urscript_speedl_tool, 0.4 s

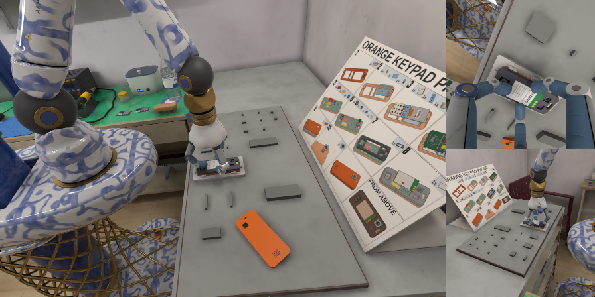R -77 418 445, 0 100 0, 100 0 5, 35, tips 0 -24 132, 24 12 133, -23 12 133. Base. Camera 453, -8 63 77, 99 12 0

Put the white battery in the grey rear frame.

speedl(in_tool([0.000, 0.000, 0.000, 0.00, 0.00, 0.00]), a=5)
rq_move(181)
set_thumb([0.000, -0.011, 0.001])
set_index([0.021, 0.008, 0.006])
set_middle([-0.022, 0.008, 0.007])
set_base([0.000, 0.000, 0.000])
